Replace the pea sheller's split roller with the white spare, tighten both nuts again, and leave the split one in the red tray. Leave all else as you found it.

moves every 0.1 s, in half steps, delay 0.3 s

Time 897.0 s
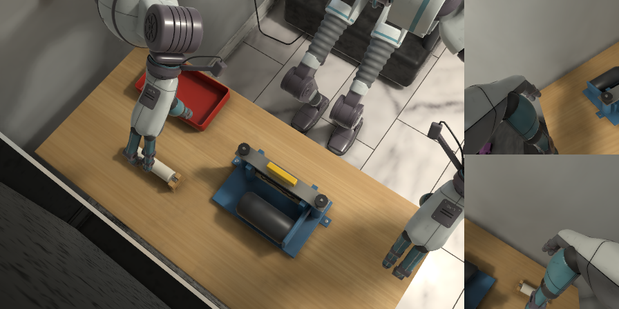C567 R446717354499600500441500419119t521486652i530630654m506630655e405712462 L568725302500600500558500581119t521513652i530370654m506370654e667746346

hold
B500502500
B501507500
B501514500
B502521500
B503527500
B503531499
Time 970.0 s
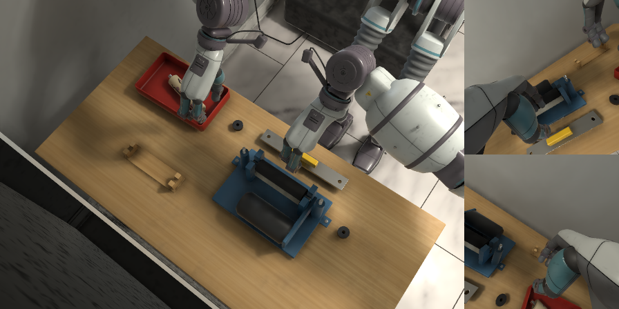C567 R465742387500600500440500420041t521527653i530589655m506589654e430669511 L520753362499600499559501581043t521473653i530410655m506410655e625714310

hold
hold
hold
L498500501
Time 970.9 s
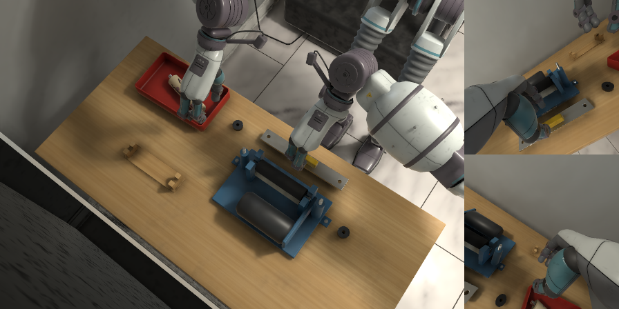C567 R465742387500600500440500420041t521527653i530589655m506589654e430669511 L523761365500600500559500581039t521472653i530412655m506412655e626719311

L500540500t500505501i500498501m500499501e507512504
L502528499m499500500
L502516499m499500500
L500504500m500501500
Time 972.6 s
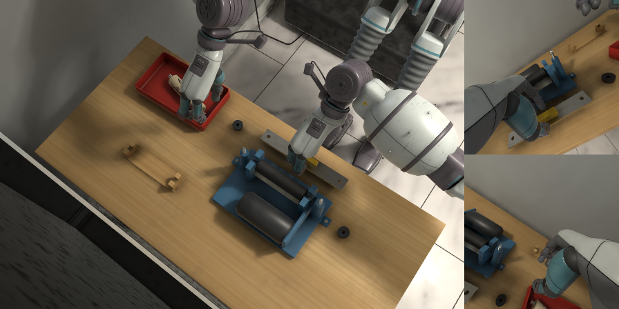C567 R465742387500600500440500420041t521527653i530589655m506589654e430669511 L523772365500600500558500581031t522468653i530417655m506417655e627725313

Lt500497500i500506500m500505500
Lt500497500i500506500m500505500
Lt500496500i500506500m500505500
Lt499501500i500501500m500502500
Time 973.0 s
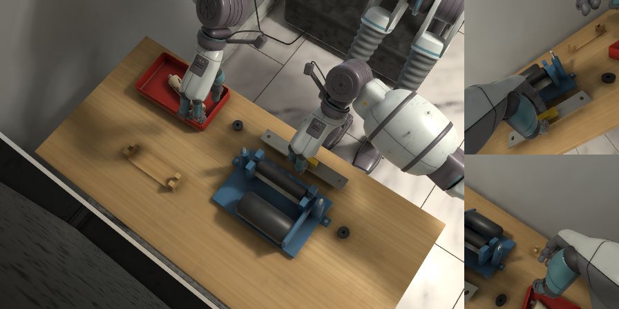C567 R465742387500600500440500420041t521527653i530589655m506589654e430669511 L523772365500600500558500581018t522463653i530424655m506424655e627725313

L501500502t501487496i500509496m500504498
Lt503470489i499519491m501508495
Lt505457480i499528486m501513493
L500492500m501513493
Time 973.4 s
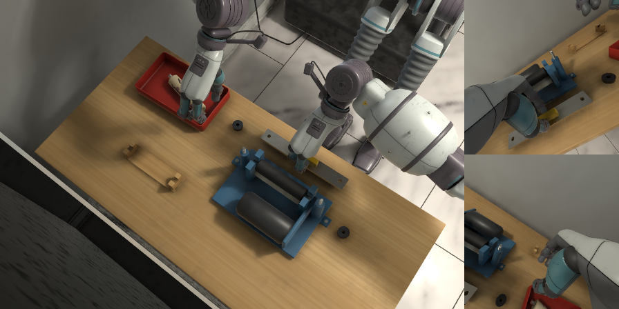C567 R465742387500600500440500420041t521527653i530589655m506589654e430669511 L523772365500600500558500581014t522463654i530429656m506428655e627725313

L500474500t505459481i500528486m500514493
L499450498
L497422497i500529486m501514493e482462488
L494406493e477450485
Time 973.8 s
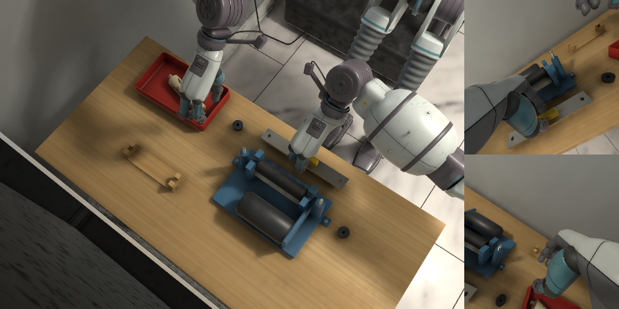C567 R465742387500600500440500420041t521527653i530589655m506589654e430669511 L523772366500600500558500581009t522459652i529430654m506429654e627725313

L491396488e475442484
L482402478e480430480
L469412461500502500500e486408479
L456432444e493420483
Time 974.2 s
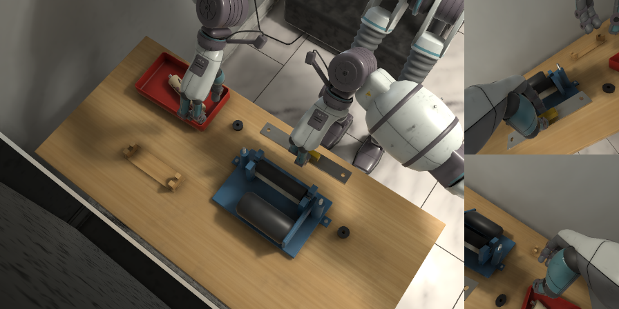C567 R465741387500600500440500420041t521527653i530589655m506589654e430669511 L522758365500600500558500582009t521459652i528429654m506429654e624718311

L446462432e501456489
L446488430e503484495
L458504443
L474510464
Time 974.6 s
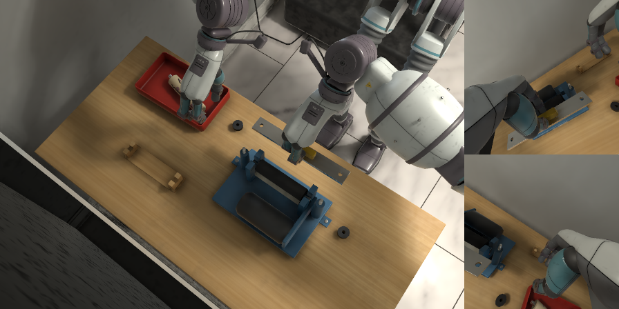C567 R465742387500600500440500420041t521527653i530589655m506589654e430669511 L516740357500600500559500581009t521459652i528429654m506429654e622702307

L488508485499502502500
L497502497
hold
hold
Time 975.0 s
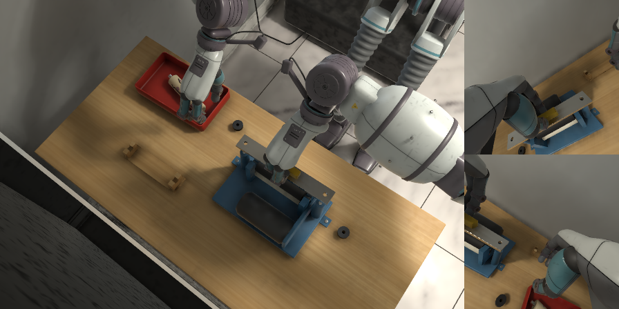C567 R464742387500600500440500420041t521527653i530589655m506589654e430669511 L508740346500600501559499581009t521459652i528429654m506429654e621701307

L498508501
L498514499502500501500
L498518501
L500514500
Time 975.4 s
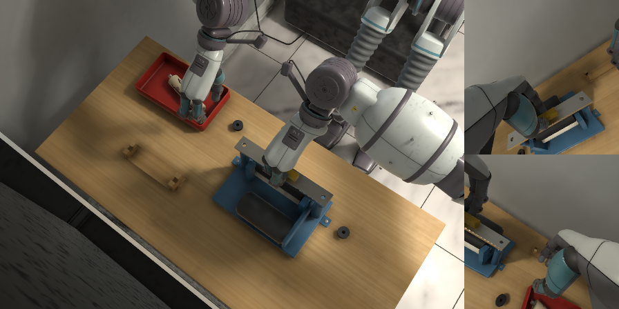C567 R465742387500600500440500420041t521527653i530589655m506589654e430669511 L507740345499600500559500580009t521459652i528429654m506429654e622701307

L500508500
L500502500
hold
hold
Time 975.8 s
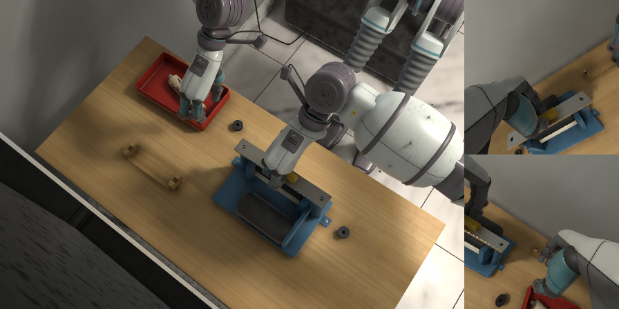C567 R465742387500600500440500420041t521527653i530589655m506589654e430669511 L507744345499600501559500580009t521459652i528429654m506429654e622704307

L500508500
L500518500
L500524500
L500522500e502506501
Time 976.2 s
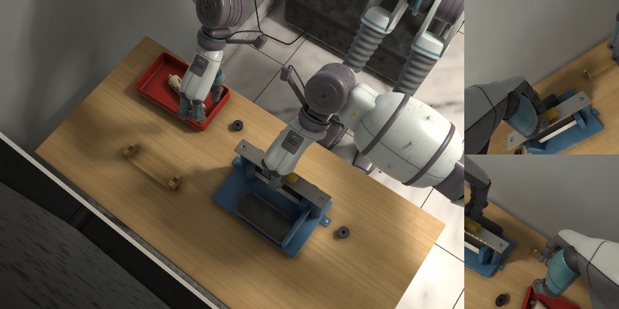C567 R465742387500600500440500420041t521527653i530589655m506589654e430669511 L507744345499600501559500580009t521459652i528429654m506429654e622704307

L500514500
hold
L501500502
hold
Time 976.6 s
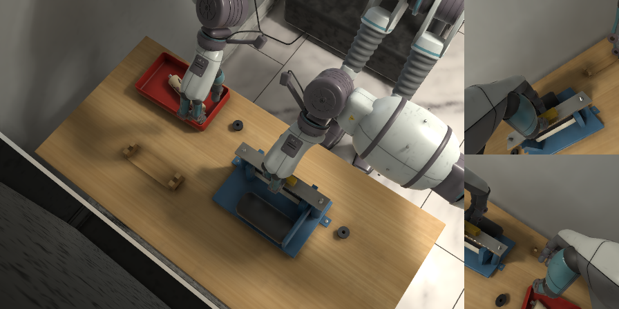C567 R465742387500600500440500420041t521527653i530589655m506589654e430669511 L507749345499600501559500580009t521459652i528429654m506429654e623706308

Rt500501500i500498500m500499500 L501502502t504469488i500523490m500511495
Rt501503500 Lt501489497i500508497m500504498
Rt501509499i499494499m500498500 Lt501500500i501500500m501500500
Rt500501500i500499500m500500501 Lt501501500i503500500m501499500
Ri500501500 L500502500i501500500
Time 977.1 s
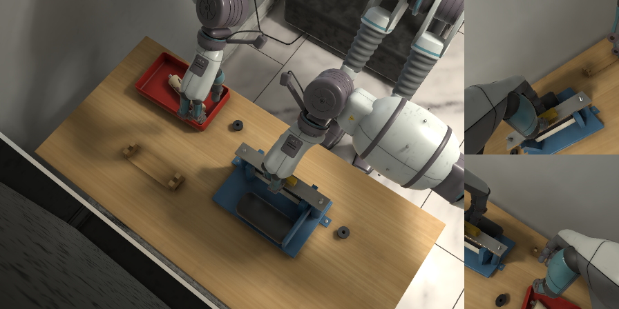C567 R465742387500600500440500420040t521528653i530588655m506588654e430669511 L507749345499600501559500580010t520459652i525429654m505429654e623706308

L500500500t500500499i501500500m500499500
R502500501m500499499 L500496500t500502500i501498500m500497500
R516500506t500499500 L500482500t500506500i501491499m500492499
R534504512 L505466497t501510501i501487499m500489500
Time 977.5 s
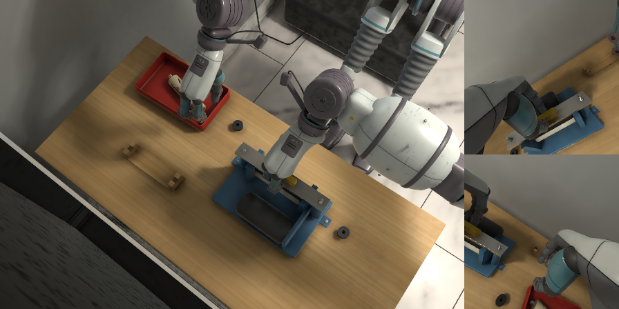C567 R465742387500600500440500420037t521530653i530586654m506588655e430669511 L507749345499600501559500580014t521461652i528427655m506427654e623706308

R555520518 L523460484t500509501i501488500m500490500
R564540522 L543464468t500505501e552474494
R559566519 L566478453t500501500i500498500e586478496
R545582513 L580488443500500500500e608482500
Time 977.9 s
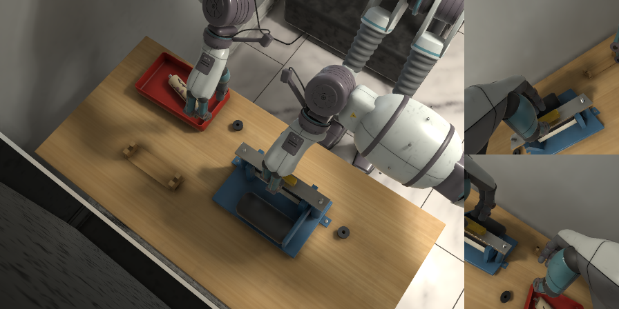C567 R469742389500600500440500420037t521529653i530587654m506587654e430669511 L507745345499600501559500580032t521469653i529417654m506417654e623705307

R527594507 L587500437499500498500e618486506
R514592505 L585502438e617486512
R505576503 L581514441e615490519
R502552501 L578530444e608494525
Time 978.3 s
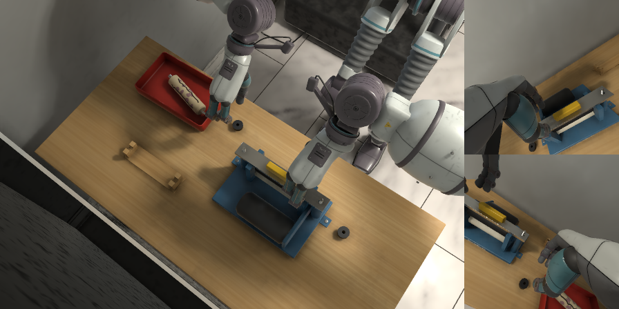C567 R480756393500600500440500420037t521529653i530587654m506587654e429673505 L521741335499600501559500580038t521471653i529413654m506413654e639700306

R500526500 L569552450
L558574460
R500500500 L538588471
L522592482
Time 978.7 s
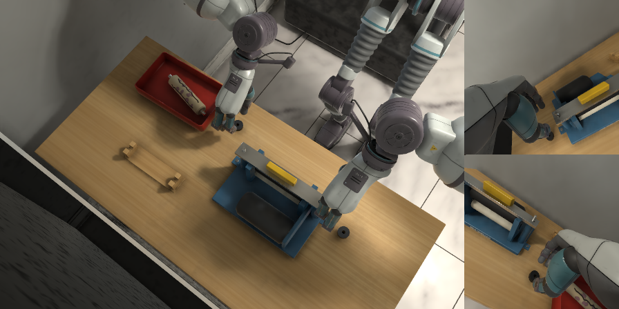C567 R481770393500600500440500420037t521529653i530587654m506587654e428680500 L538745323500600500559500580038t521471653i529413654m506413654e663698310

L510578491e513524511
L505556497
L502528499498498501500
hold
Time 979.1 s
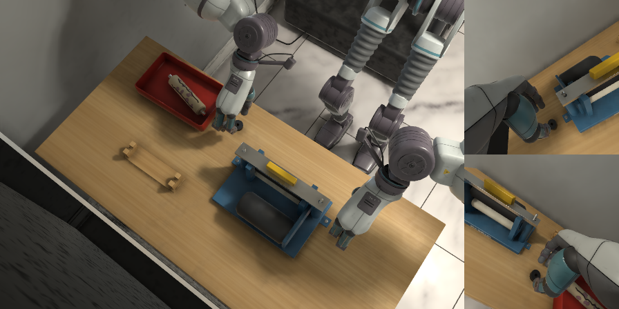C567 R481770393500600500440500420037t521529653i530587654m506587654e428681500 L545763317500600501560499580038t521471653i529413654m506413654e675704315

hold
hold
R500518500 L499514498
R498536501500498500500 L499526498
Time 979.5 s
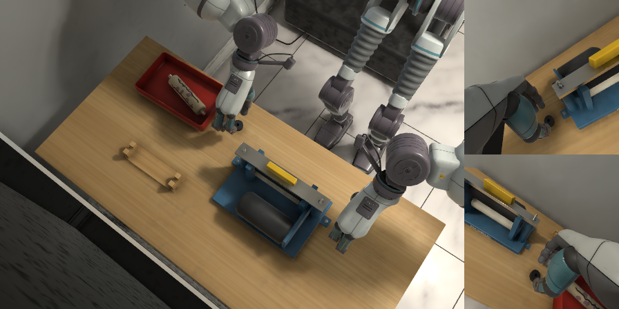C567 R481770393500600500440500420037t521529653i530587654m506587654e428681500 L546768317500600500559500581038t521471653i529413654m506413654e676706316

R499546502e500516492 L500538500
R500540500 L498538501500502500500
R502524499 L500536500
R500510500 L500530500
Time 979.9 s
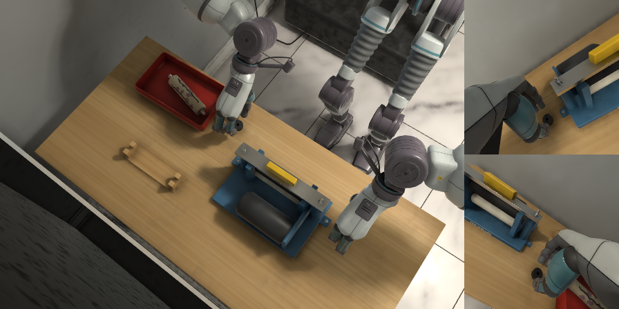C567 R481775393500600500440500420037t521529653i530587654m506587654e428683500 L546772317500600500559500581038t521471653i529413654m506413654e676707316

L500516500
hold
L500502500
hold
